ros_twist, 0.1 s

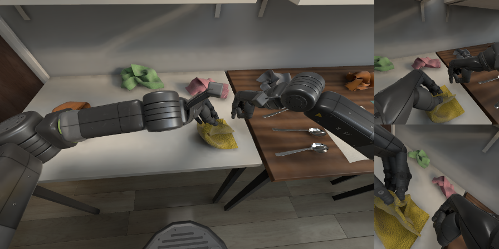R 507 -216 59, -1 21 -98, 95 30 5, 0, tips 21 44 80, 17 47 124, 6 44 74, -10 41 66, -22 38 60. L 455 -123 110, -5 -61 -79, -100 10 -1, 2, tips 15 -36 125, 22 -52 126, 4 -54 125, -12 -45 121, -28 -49 110. Base. Head -5 42. Camera 163 -9 469, 61 -6 -79, -9 -100 1

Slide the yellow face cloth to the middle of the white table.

right_twist: {linear: {x: -0.005, y: -0.003, z: 0.008}, angular: {x: 0.07, y: -0.02, z: 0.00}}
right_gripper: {position: 0.000}
right_thumb: {thumb_x: 0.000, thumb_y: 0.000, thumb_z: 0.000}
right_index: {index_x: 0.000, index_y: 0.000, index_z: 0.000}
right_middle: {middle_x: 0.000, middle_y: 0.000, middle_z: 0.000}
right_ring: {ring_x: 0.000, ring_y: 0.000, ring_z: 0.000}
right_little: {little_x: 0.000, little_y: 0.000, little_z: 0.000}
left_twist: {linear: {x: 0.000, y: 0.000, z: 0.000}, angular: {x: 0.00, y: 0.00, z: 0.00}}
left_gripper: {position: 0.000}
left_thumb: {thumb_x: 0.000, thumb_y: 0.000, thumb_z: 0.000}
left_index: {index_x: 0.000, index_y: 0.000, index_z: 0.000}
left_middle: {middle_x: 0.000, middle_y: 0.000, middle_z: 0.000}
left_ring: {ring_x: 0.000, ring_y: 0.000, ring_z: 0.000}
left_little: {little_x: 0.000, little_y: 0.000, little_z: 0.000}
cmd_vel: {linear: {x: 0.000, y: 0.000}, angular: {z: 0.00}}
head: {pan: 0.00, tilt: 0.00}
